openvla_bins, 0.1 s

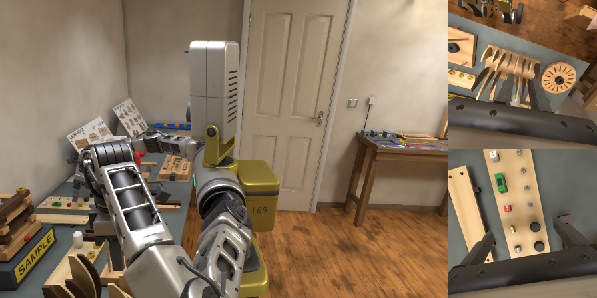R -657 201 1263, -35 88 33, -1 -35 94, 110. L -204 213 541, -6 93 35, 11 35 -93, 29. Base. Camera 742, 5 -93 -35

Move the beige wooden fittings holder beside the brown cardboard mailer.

127 133 130 128 128 128 254 128 128 128 128 128 128 68 128 128 128
